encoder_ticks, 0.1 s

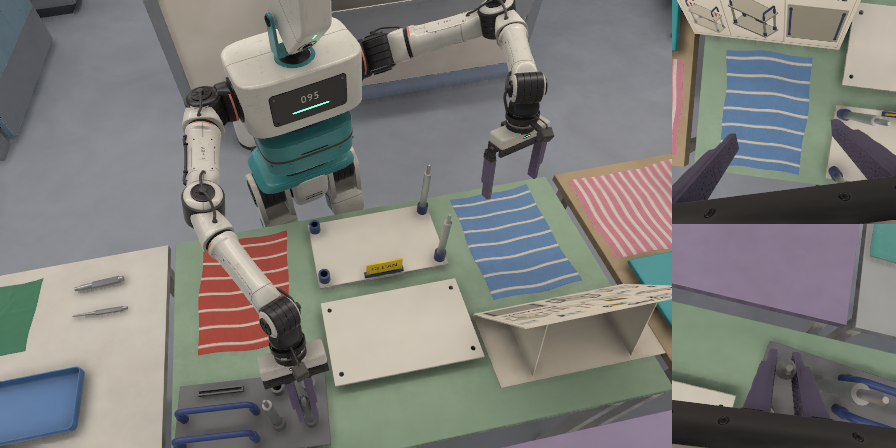R joints 91 20 -103 35 -91 59 -152, 757 -287 129, 45 -7 -89, -15 -99 0, 19. L joints 129 59 -121 93 -76 84 -149, 506 372 258, 17 1 -99, 2 -100 0, 128. Torso joints 386. Base. Camera 1022 -284 1142, -55 20 -81, 41 91 -5
3083,2272,872,2451,1010,2718,315,19,3514,2724,676,3109,1179,3009,348,128,386,0,0,2048

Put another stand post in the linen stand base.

3097,2276,874,2460,1012,2731,316,0,3515,2725,676,3110,1179,3009,348,128,386,0,0,2048
